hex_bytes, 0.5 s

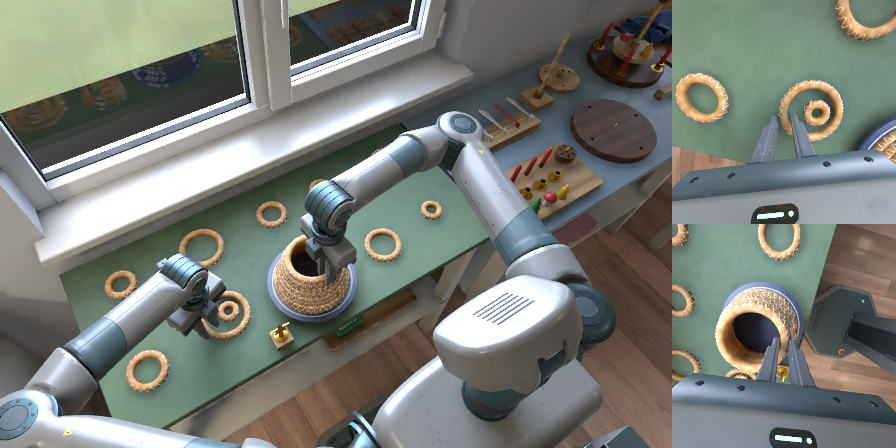R 19 982 514, 1 100 -2, 60 -2 -80, 17. L -251 1096 428, 0 100 0, 54 0 84, 24. Base. Camera 1131, 3 83 55, 100 -4 0

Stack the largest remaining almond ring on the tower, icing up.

800801808800800800E357FE80088180B7FA7FFCFD800800800
